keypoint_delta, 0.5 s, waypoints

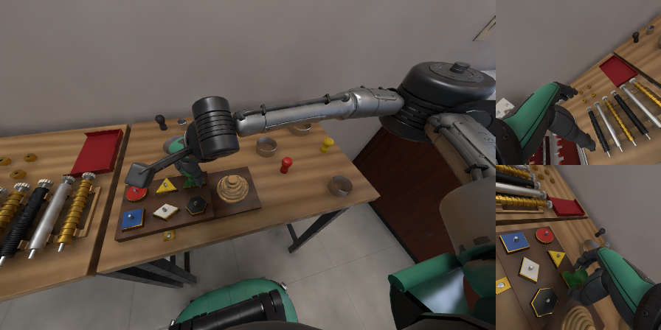R -118 335 235, 0 100 0, -71 0 70, 41, tips 15 19 124, 24 75 125, 6 75 125, -10 41 62, -22 39 56. L -543 168 107, 0 100 0, 26 0 -96, 96, tips 15 12 123, 21 -106 124, 4 -106 125, -13 -107 122, -28 -104 102. Base. Camera 396, 4 77 63, 100 -6 0

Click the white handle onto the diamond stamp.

R511456515502500496496500502t500499500i500500500m500500500r500500503l501500503 L500500500 B500500500
